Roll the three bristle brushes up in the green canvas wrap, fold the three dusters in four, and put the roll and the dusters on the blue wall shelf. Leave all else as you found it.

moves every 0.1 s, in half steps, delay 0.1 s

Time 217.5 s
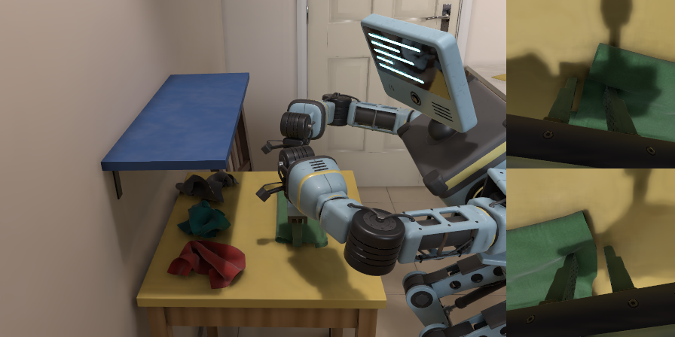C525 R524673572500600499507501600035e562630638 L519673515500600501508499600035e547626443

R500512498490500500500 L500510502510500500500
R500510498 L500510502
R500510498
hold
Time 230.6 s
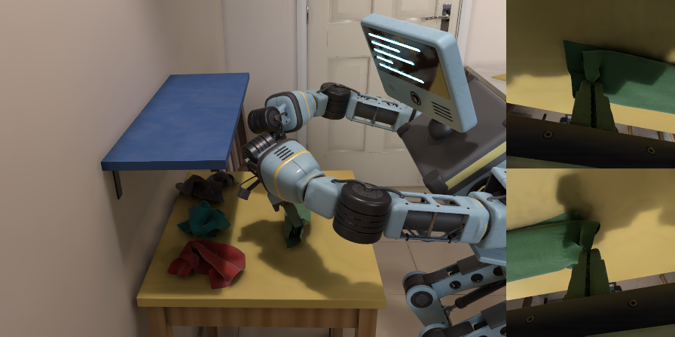C525 R524663568541591497508500600002e557618623 L521663518542591497507500600003e544618458

R500500500
hold
hold
hold
hold
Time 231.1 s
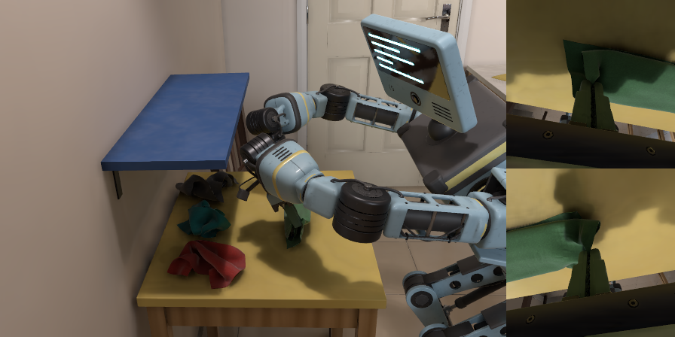C525 R524663568542591497508500600002e557618623 L521663518542591497507500600003e544618458

R498502500500500498500 L498502500
R496504500 L496504500500500498500
R494506500500500498500 L492506500
R492506502500500498500 L492506500500500498500
R492506500e498494490 L492506502
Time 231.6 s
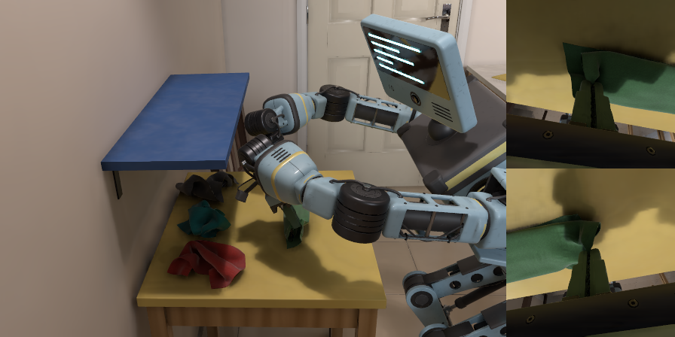C525 R523664569543590497508500600002e557619622 L519664518543590497507500600003e544619460

R490506500e498494490 L490506500
R490506500e498492490 L490506500
R490508502e498496492 L490508500
R490506500e498494490 L490506500
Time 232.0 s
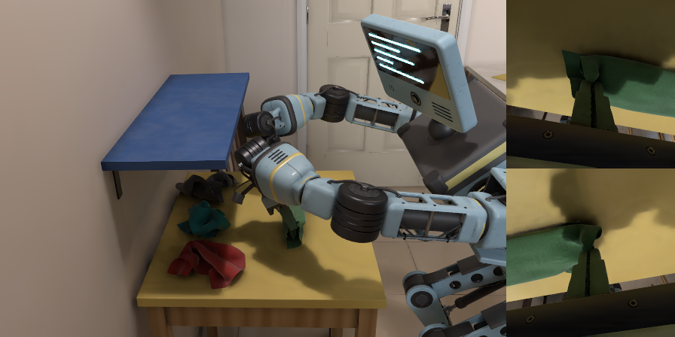C525 R522665569544590497508500600002e556618620 L518665518543590497507500600003e544620461

R492504500e498498492 L492504500
R494502500e496500492 L494502500
R496502500e498502496
Re498498496 L498502500
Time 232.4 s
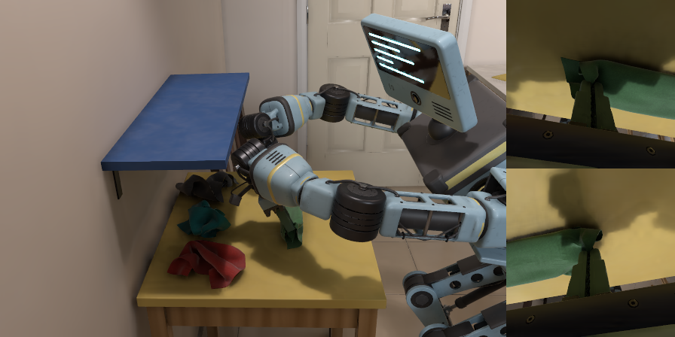C525 R520666569543590497508500600002e556618618 L516666518543590497507500600003e544621462

R500500500
L500500500
hold
R498502500 L498500500498500498500
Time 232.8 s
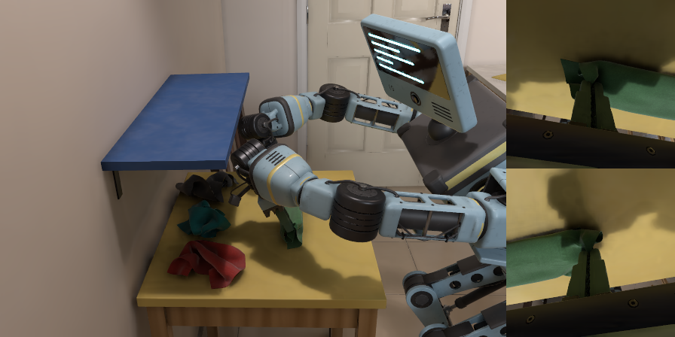C525 R520666569543590497508500600002e556617618 L516666518543590497507500600003e543621462

R496504500 L496502500
R494504500500498498500 L494506502500500500500
R492504500 L492506500
R490506500500500500500 L490506500
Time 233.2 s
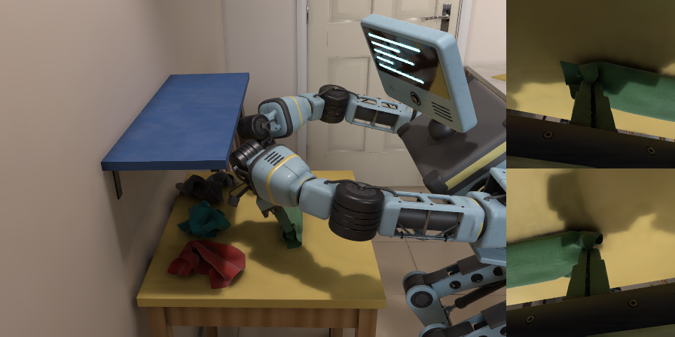C525 R519666569544590497507500600002e556618617 L515667518544590496508500600003e543621464

R490506500 L490506500
R488506500500500502500 L488504500
R488504500 L488504500500500502500
R488504502500500502500 L490504500
